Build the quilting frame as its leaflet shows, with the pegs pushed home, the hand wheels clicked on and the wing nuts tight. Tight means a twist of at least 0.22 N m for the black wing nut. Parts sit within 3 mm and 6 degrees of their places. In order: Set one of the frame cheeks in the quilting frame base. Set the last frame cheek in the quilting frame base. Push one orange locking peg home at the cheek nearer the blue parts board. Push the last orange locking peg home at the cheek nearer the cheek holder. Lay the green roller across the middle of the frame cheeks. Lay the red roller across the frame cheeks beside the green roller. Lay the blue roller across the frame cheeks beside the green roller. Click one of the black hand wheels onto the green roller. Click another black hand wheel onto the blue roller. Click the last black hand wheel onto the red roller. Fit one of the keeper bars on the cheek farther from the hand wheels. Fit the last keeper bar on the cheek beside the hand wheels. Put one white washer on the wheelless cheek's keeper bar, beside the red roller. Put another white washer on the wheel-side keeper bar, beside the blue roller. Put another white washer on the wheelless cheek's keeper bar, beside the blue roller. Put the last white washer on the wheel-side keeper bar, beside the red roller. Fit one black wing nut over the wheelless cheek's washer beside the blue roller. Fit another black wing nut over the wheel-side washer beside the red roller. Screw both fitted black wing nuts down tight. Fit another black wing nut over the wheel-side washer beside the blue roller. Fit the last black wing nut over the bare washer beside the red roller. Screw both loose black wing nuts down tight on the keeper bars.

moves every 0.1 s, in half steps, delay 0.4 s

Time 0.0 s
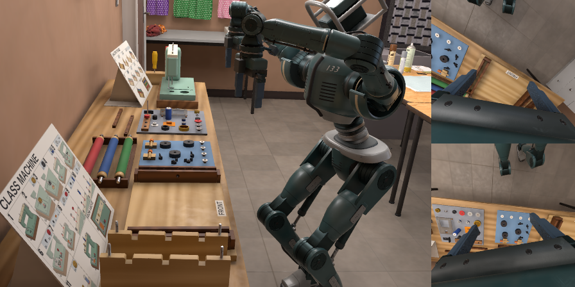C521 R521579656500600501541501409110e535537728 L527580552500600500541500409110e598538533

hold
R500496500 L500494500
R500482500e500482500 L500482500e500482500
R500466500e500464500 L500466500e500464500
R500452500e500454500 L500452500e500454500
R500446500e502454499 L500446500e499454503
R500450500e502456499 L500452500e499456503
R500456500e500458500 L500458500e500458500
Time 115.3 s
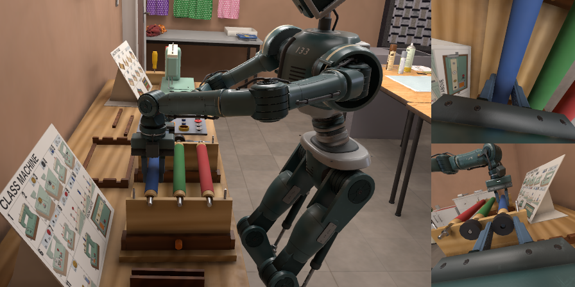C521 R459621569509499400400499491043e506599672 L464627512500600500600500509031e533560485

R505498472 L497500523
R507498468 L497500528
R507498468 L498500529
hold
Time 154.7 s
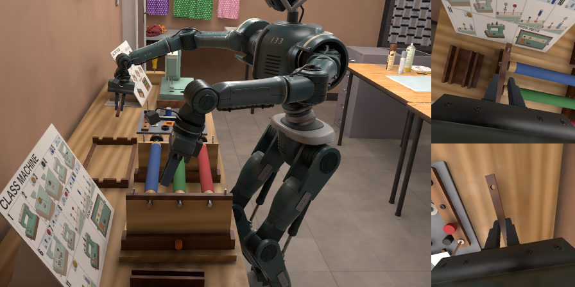C521 R401641707489599500402489485013e474563730 L475608473465594497490500600021e560556510

R556474406501470497500
R556474406501470497500
R555476409501472497500
R555476409503472497500e479484463 Le499500498
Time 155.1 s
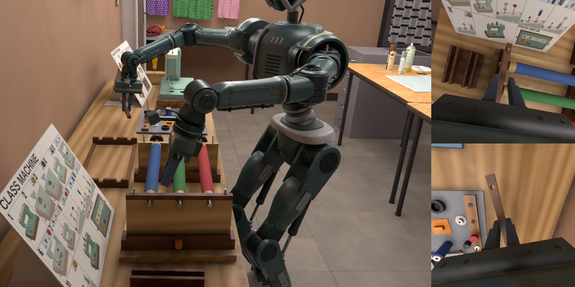C521 R412635688491600501407492465013e474559731 L475608473465594497490500600021e560556510

R556476406503472497500
R555476409503472497500
R555476409501472497500
R555474409501472497500
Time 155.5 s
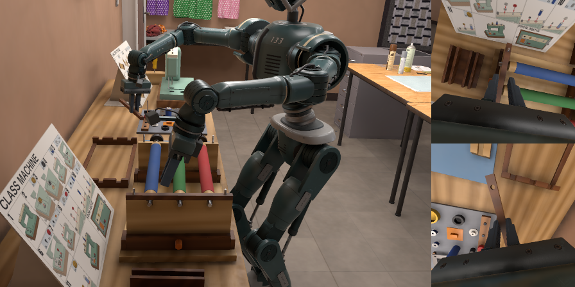C521 R424630668492600500416494446013e472557727 L475608473465594497490500600021e560556510

R555474409501472497500
R554474407501472497500e480482428
R554476407501472497500
R555474409501472497500
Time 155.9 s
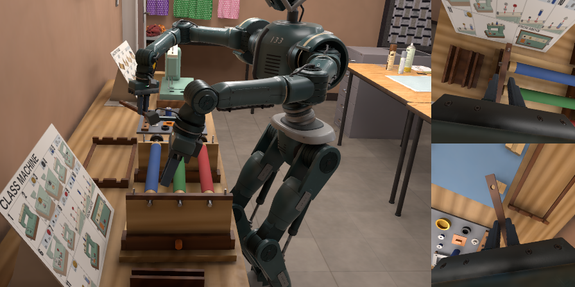C521 R435625648494600501429496430013e467555717 L475608473465594497490500600021e560556510

R555474409501472497500
R555474409501470497500
R555476409501470497500
R554474407499472498500
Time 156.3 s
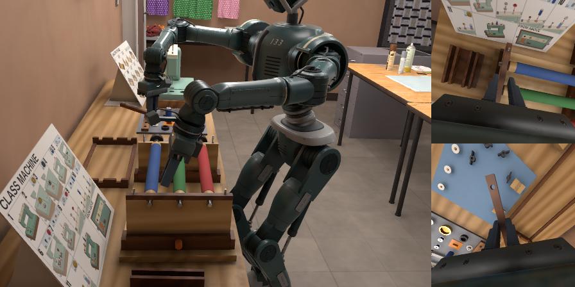C521 R447620629495600501445498417013e463552703 L475608473465594497490500600021e560557510

R556476406499472498500
R555474409502472499500
R553476410502472499500
R555474409499472498500
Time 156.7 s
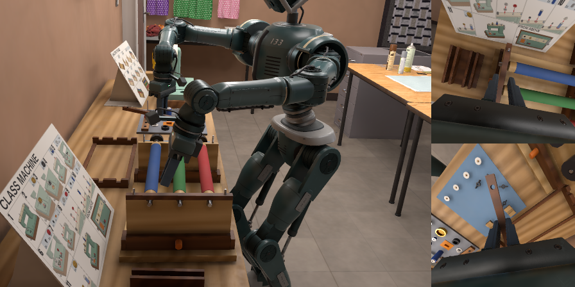C521 R459614609497600501464500407013e461550685 L475608473465594497490500600021e560557510

R555476409499472498500e535488414
R555476409499472498500
R551482413499474498500
R545490425499476498500
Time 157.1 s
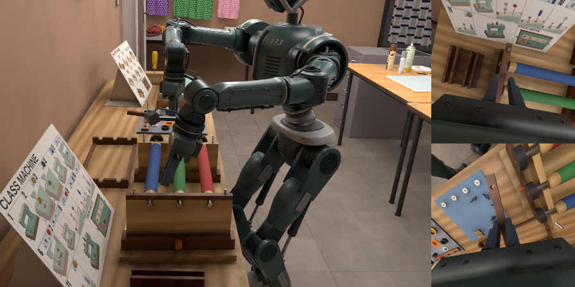C521 R470609590498600502484502401013e465548665 L475608473465594497490500600021e560557510

R527508453
R511524482500494500500
R501520497
hold
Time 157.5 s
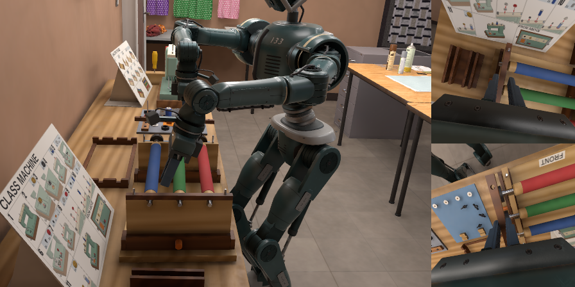C521 R481604571500600502504502400013e474547647 L475608473465594497490500600021e560556510

hold
hold
hold
hold
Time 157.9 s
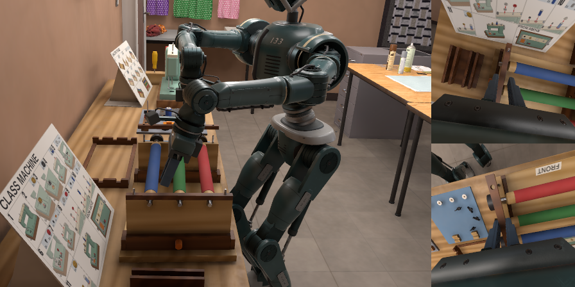C521 R484608567500600502509502400013e478549640 L475608473465594497490500600021e560556510

hold
R501506497
R501510493499500503500
R502514490
R501514493502500504500
R502512495501500502500
R501508497
R500504500
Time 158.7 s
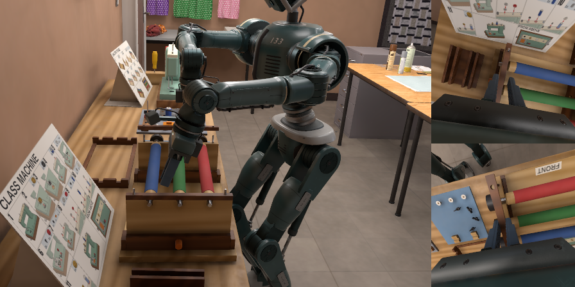C521 R484609566499600502509502400013e478550640 L475608473465594497490500600021e560556510

R500502500
R500504500
R500510500
R500512500
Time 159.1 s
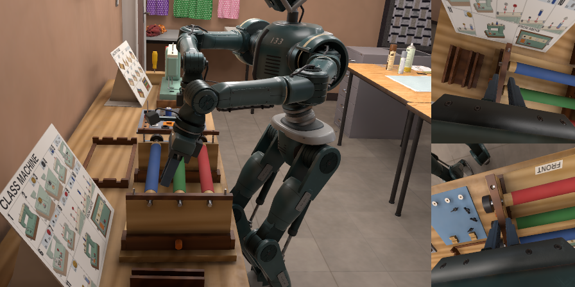C521 R484611565498600502509502400013e479551638 L475608473465594497490500600021e560556510

R500510500
R500506500
hold
hold
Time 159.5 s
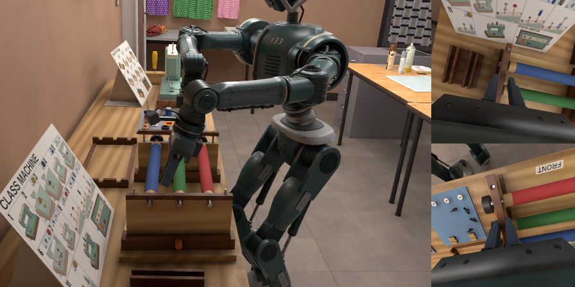C521 R484612565498600502509502400013e479551638 L475608473465594497490500600021e560556510

hold
R500506500
R500512500
R500516500
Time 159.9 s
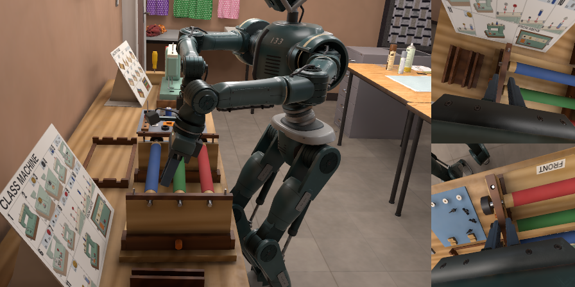C521 R484614565498600502509502400013e479552638 L475608473465594497490500600021e560556510

R500518500
R500516500
R500514500
hold
hold
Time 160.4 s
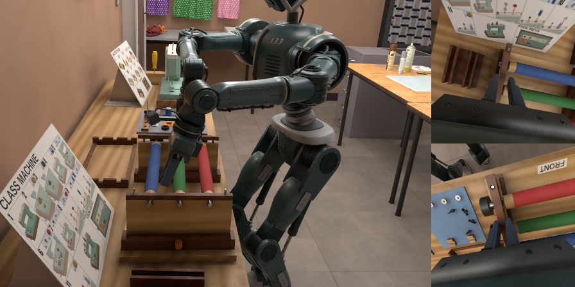C521 R484616565498600502509502400013e479553638 L475608473465594497490500600021e560556510

hold
R500502500500500500510
R500502500500500500508
R500502500
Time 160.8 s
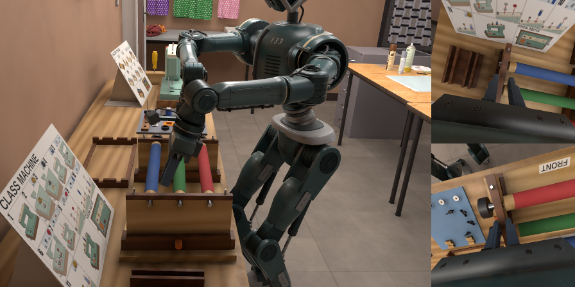C521 R484618565498600502509502400013e479555638 L475608473465594497490500600021e560556510

hold
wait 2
R500484500 L503500516497504499513
R499468503 L507500539497510497500
R496452520 L512500569493520494500
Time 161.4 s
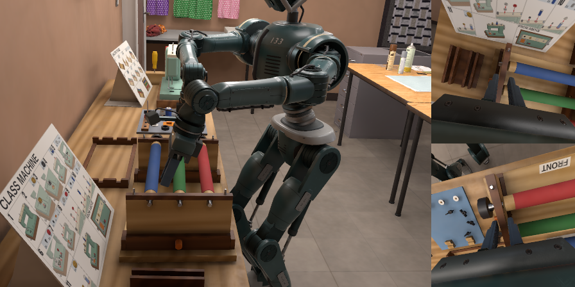C521 R484619565498600502509502400021e479555638 L475608473465594497490500600021e560556510

R490448542 L515502594492526493500
R484462571 L517502609492530493500
R481480594 L518500613491532491500e524486495
R480492606 L518500613491532491500
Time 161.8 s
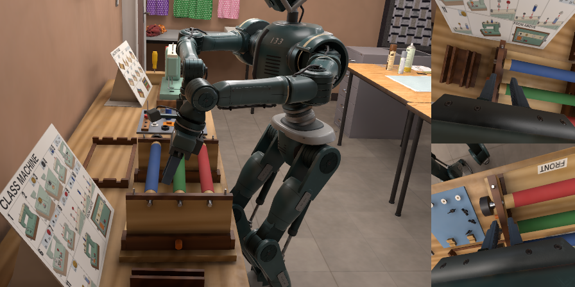C521 R484615565498600502509502400021e479553638 L476608478466594497495502600034e563556509

R478494607 L517500613491532491500
R480494606501500497500 L518500611494532492500
R480494606e474486606 L517500613494534492500
R480494606 L516500612494532492500
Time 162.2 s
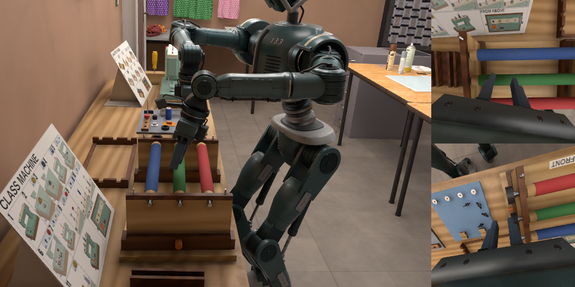C521 R481608581498600501509501400021e471548651 L480608501471596497518509598034e570554508

R478494607 L518500613496532491500
R478494607 L520502612496532491500
R477492605 L518500613496532491500
R477492605499500498500 L517500613496532491500
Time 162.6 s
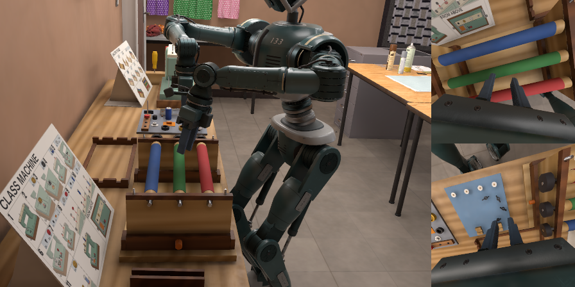C521 R477606603498600501509501400021e463546673 L484608524476597497541513590034e570553508

R477494605 L516500612496534491500e440488523
R479494604 L518500611496534491500e439484526
R479494604 L519500610497532493500
R479492604 L519504610497532493500
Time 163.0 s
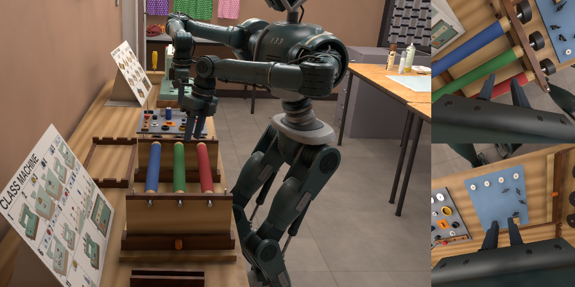C521 R472605626499600501509501400021e462545696 L488608548482598498561513578034e563552510

R478492602500500500500 L517510609498534492500
R478494602 L518526606498536490500
R480494595 L516544598498536490500
R483496574 L514566584498536492500
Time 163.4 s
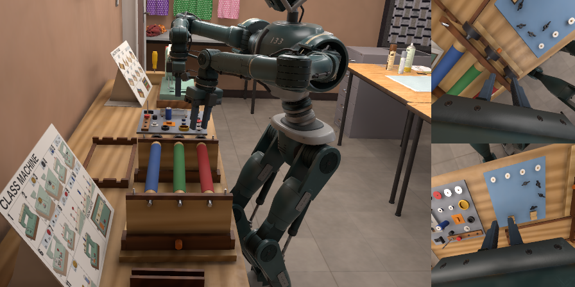C521 R468603648499600500509500400021e469547720 L492608571487599498579511560034e550549515

R490496546 L513582567500536491500e450542545
R495498522 L512592554501534493500e462548542
L509592544501532493500e469548538
L506572532502524495500
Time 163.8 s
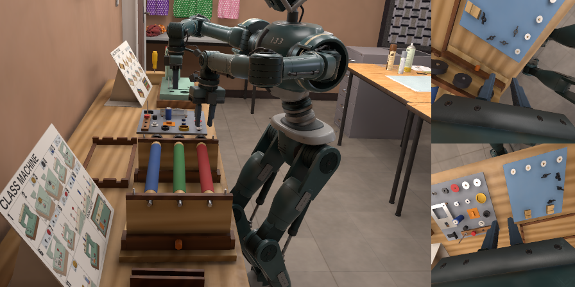C521 R464602669500600500509500400021e481550740 L495615593494600498592506538034e534551526

L503548521501516497500
L501522511
L502506504500502500500
hold
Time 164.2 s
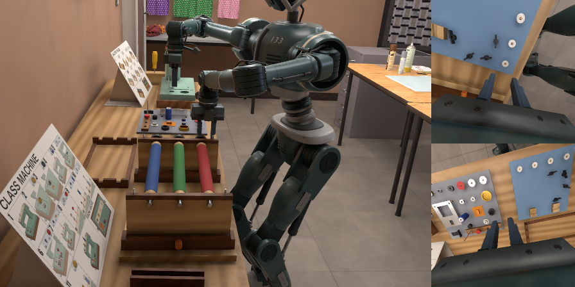C521 R463602673500600500509500400021e486551745 L497634604499600499599501514034e525561536

hold
hold
hold
L499500498
hold
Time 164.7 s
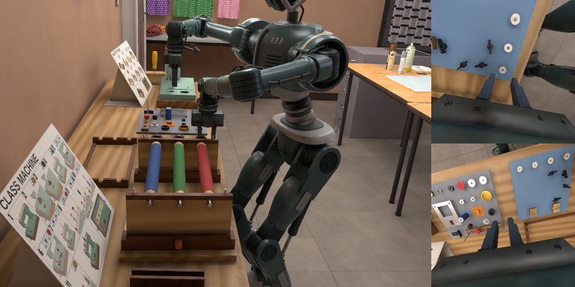C521 R463602673500600500509500400021e486551744 L498639606500600500600500509034e523564539

L499500498
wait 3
L500516500
L500534500
L500550500
L499556503
L501552502
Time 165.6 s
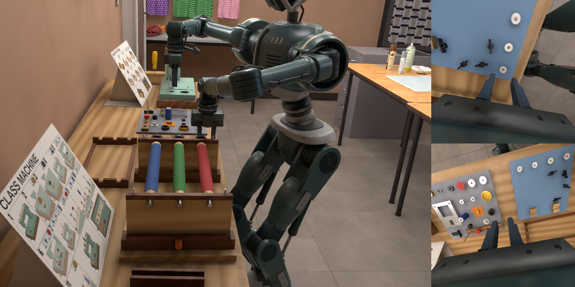C521 R463602673500600500509500400021e486551744 L497639606500600500600500509034e523564538

L500538500
L499522498
hold
hold
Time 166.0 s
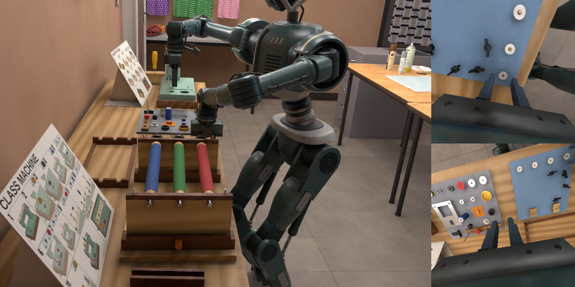C521 R463602673500600500509500400021e486551744 L497649606500600500600500509034e523570540

L501498502500500500481
hold
hold
hold
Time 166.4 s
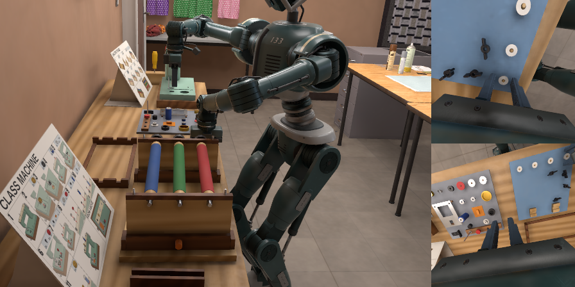C521 R463602673500600500509500400021e486551744 L497653606500600500600500509034e524573541

hold
L500500500500500500494
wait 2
L500482500
L503462497500498500500
L513440481500490500500
L527426463500480500500
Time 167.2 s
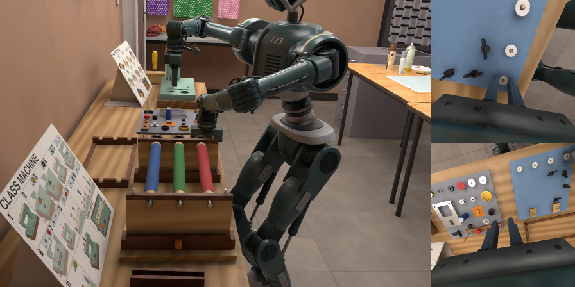C521 R463602673500600500509500400021e486551744 L497653606500600500600500509019e523573541

L537418450500474500500
L544418442499470498500
L548418436499468498500e561448437
Re500500500 L548418436499466498500e569446440
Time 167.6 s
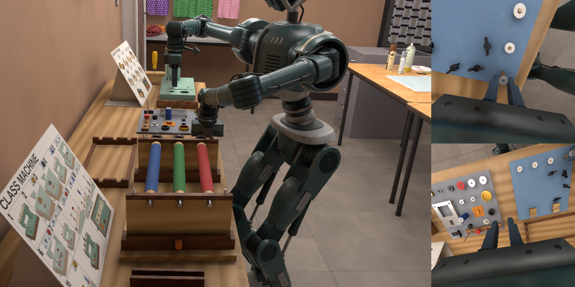C521 R463602673500600500509500400021e486551744 L498646604500600500599500512019e525569538

L548420436501466497500e579452442
L546420433499466498500e586454448
L540430424499466498500
L532440415499464498500
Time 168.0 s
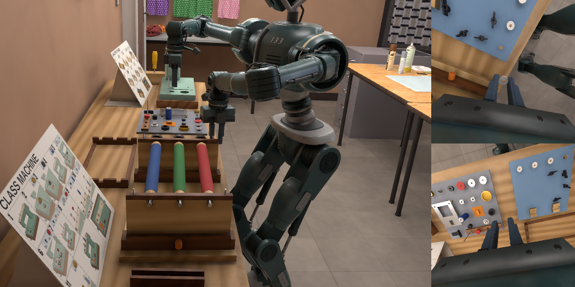C521 R463602673500600500509500400021e486551744 L507628593499600500594501533019e535558525

L519456401500462500500
L510472392500464500500
L501488387499464498500
L495496388499466498500
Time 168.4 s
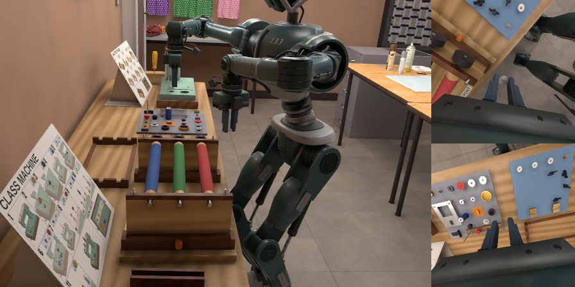C521 R463602673500600500509500400021e486552744 L517612578500600500584500555019e554549513

L491500388499468498500e561508494
L489502389498468501500e554500497
L490502386498468501500e539506500
L490500386498468501500e533508500
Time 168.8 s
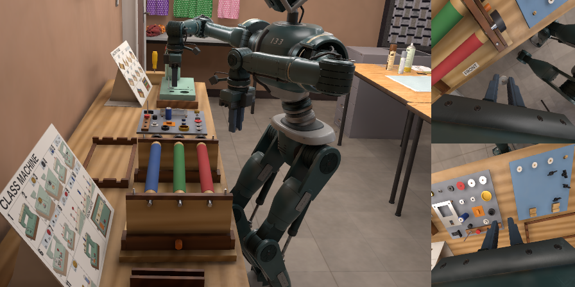C521 R463601673500600500509500400021e486552744 L519605557500600501566500575019e576549507

L492500387497468499500
L490500386497466499500
L490500386498466501500
L490500386498468501500
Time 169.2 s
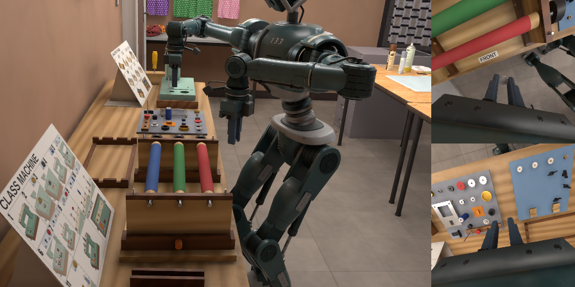C521 R463602673500600500509500400021e486551744 L517605533500600501546499589019e588551506

L491500388498468501500
L490500390498468501500
L490502390498468501500
L490504401498472501500e458492499
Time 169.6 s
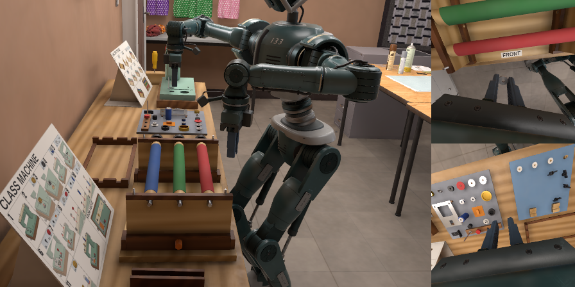C521 R463602673500600500509500400021e486552744 L516605509500600501523499597019e590552506

L494516434497482499500
L496524471498492501500
L497520493
L497506499
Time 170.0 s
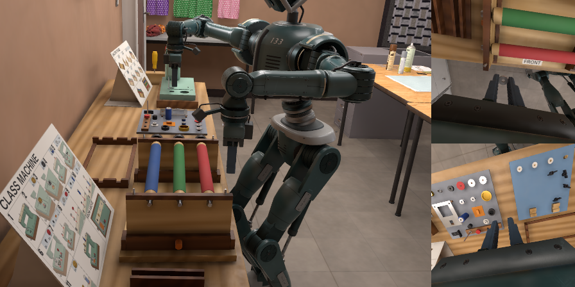C521 R463602673500600500509500400021e486552744 L514605485500600501500499600019e586552506

hold
hold
hold
hold
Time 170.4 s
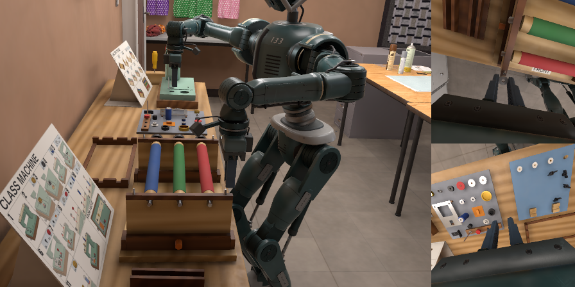C521 R463602673500600500509500400021e486551744 L513609476500600500491500600019e582552506

hold
L496508500
L490516502
L492520502
L496514500
hold
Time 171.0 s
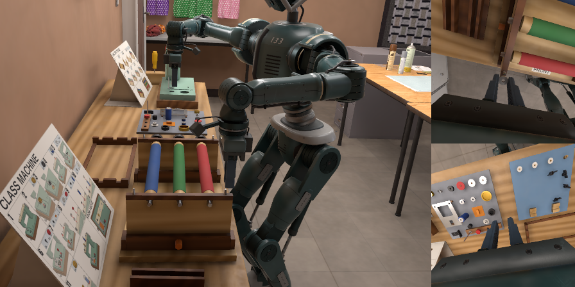C521 R463602673500600500509500400021e486551744 L513609476500600500491500600019e582552506

L500502500
L500506500
L500510500
L500514500
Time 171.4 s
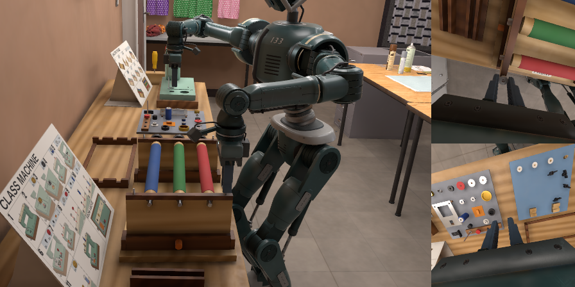C521 R463602673500600500509500400021e486551744 L511612476500600500491500600019e580553506

L500514500
L500514500
L500510500
L500506500
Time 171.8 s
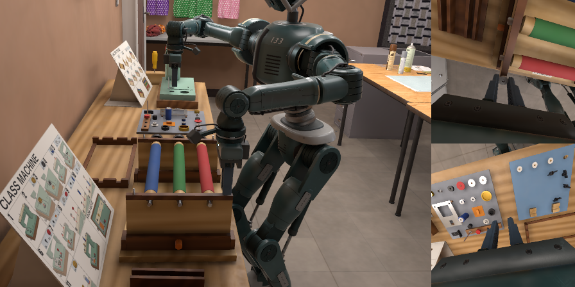C521 R463602673500600500509500400021e486551744 L511614476500600500491500600019e580553506

hold
hold
hold
L500500500500500500510
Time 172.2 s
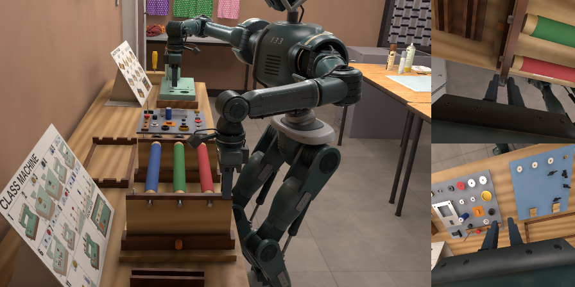C521 R463602673500600500509500400021e486551744 L511616476500600500491500600019e580554506

L500500500500500500508
hold
hold
hold
hold
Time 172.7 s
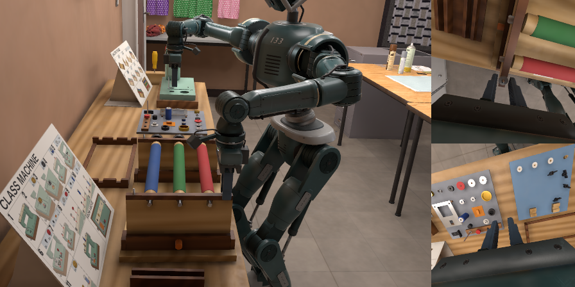C521 R463602673500600500509500400021e486551744 L511616476500600500491500600028e580554506

L500484500
L500466504500500500507
L496452524500506500500
L494448549500512500500
L490460575500520500500
L489474595502526499500
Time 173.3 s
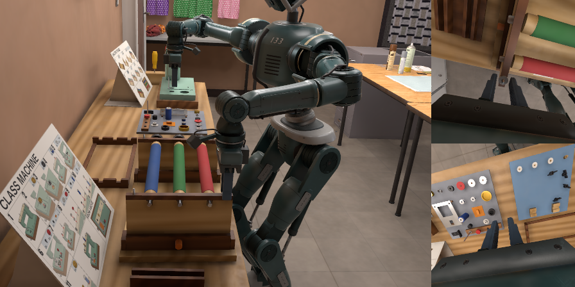C521 R463602673500600500509500400021e486551744 L511616476500600500491500600027e580554506

L488488604502528499500
L489494606502528499500
L489498606500528500500e494494501
L488500609502528499500e481488502
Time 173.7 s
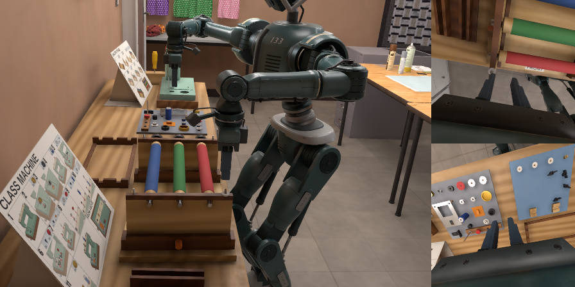C521 R463602673500600500509500400021e486551744 L510606486500600500499500600034e583551506

L488500609502528499500
L489500606502528499500
L487500607501530502500
L487500607502530499500
